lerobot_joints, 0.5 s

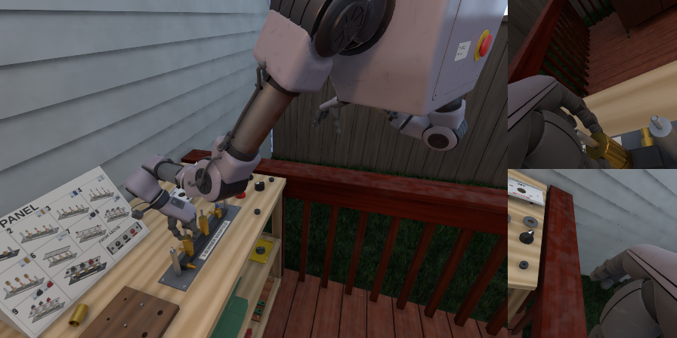R joints -13 21 129 14 -78 13, 400 -330 286, 0 0 -100, 100 0 0, 96, tips 15 -12 123, 26 105 124, 5 106 125, -16 106 122, -40 102 103. L joints 23 14 57 39 -108 -136, 407 339 99, 1 0 -100, 64 77 0, 13, tips 14 -27 124, 22 -66 125, 5 -44 63, -12 -42 56, -28 -40 51. Torso joints 692. Base. Camera -223 548 686, 69 -54 -49, -63 -77 -4
{"right_j1.pos": -13.2, "right_j2.pos": 20.8, "right_j3.pos": 129.3, "right_j4.pos": 13.6, "right_j5.pos": -77.8, "right_j6.pos": 13.2, "right_grip.pos": 100, "right_thumb_x.pos": 15.0, "right_thumb_y.pos": -12.1, "right_thumb_z.pos": 123.1, "right_index_x.pos": 25.9, "right_index_y.pos": 105.4, "right_index_z.pos": 124.4, "right_middle_x.pos": 5.0, "right_middle_y.pos": 106.3, "right_middle_z.pos": 125.3, "right_ring_x.pos": -16.1, "right_ring_y.pos": 106.2, "right_ring_z.pos": 121.7, "right_little_x.pos": -39.7, "right_little_y.pos": 102.0, "right_little_z.pos": 103.2, "left_j1.pos": 23.1, "left_j2.pos": 14.3, "left_j3.pos": 56.8, "left_j4.pos": 38.9, "left_j5.pos": -107.7, "left_j6.pos": -135.5, "left_grip.pos": 13, "left_thumb_x.pos": 14.2, "left_thumb_y.pos": -27.1, "left_thumb_z.pos": 124.2, "left_index_x.pos": 22.1, "left_index_y.pos": -65.8, "left_index_z.pos": 125.4, "left_middle_x.pos": 5.0, "left_middle_y.pos": -44.3, "left_middle_z.pos": 63.1, "left_ring_x.pos": -11.7, "left_ring_y.pos": -42.1, "left_ring_z.pos": 56.0, "left_little_x.pos": -27.7, "left_little_y.pos": -40.0, "left_little_z.pos": 51.1, "t1.pos": 692.2, "forward.pos": 0.0, "left.pos": 0.0, "turn_left.pos": 0.0}

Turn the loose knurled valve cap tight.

{"right_j1.pos": -13.2, "right_j2.pos": 21.1, "right_j3.pos": 129.4, "right_j4.pos": 13.8, "right_j5.pos": -77.8, "right_j6.pos": 13.3, "right_grip.pos": 100, "right_thumb_x.pos": 15.0, "right_thumb_y.pos": -12.0, "right_thumb_z.pos": 123.1, "right_index_x.pos": 25.9, "right_index_y.pos": 105.4, "right_index_z.pos": 124.4, "right_middle_x.pos": 5.0, "right_middle_y.pos": 106.3, "right_middle_z.pos": 125.3, "right_ring_x.pos": -16.1, "right_ring_y.pos": 106.2, "right_ring_z.pos": 121.8, "right_little_x.pos": -39.7, "right_little_y.pos": 102.0, "right_little_z.pos": 103.2, "left_j1.pos": 26.5, "left_j2.pos": 10.6, "left_j3.pos": 51.1, "left_j4.pos": 27.4, "left_j5.pos": -111.4, "left_j6.pos": -150.6, "left_grip.pos": 0, "left_thumb_x.pos": 15.7, "left_thumb_y.pos": -38.1, "left_thumb_z.pos": 121.3, "left_index_x.pos": 21.1, "left_index_y.pos": -54.8, "left_index_z.pos": 122.3, "left_middle_x.pos": 5.0, "left_middle_y.pos": -44.3, "left_middle_z.pos": 63.0, "left_ring_x.pos": -11.5, "left_ring_y.pos": -41.3, "left_ring_z.pos": 56.6, "left_little_x.pos": -27.4, "left_little_y.pos": -39.7, "left_little_z.pos": 51.6, "t1.pos": 692.2, "forward.pos": -0.1, "left.pos": 0.2, "turn_left.pos": 0.0}
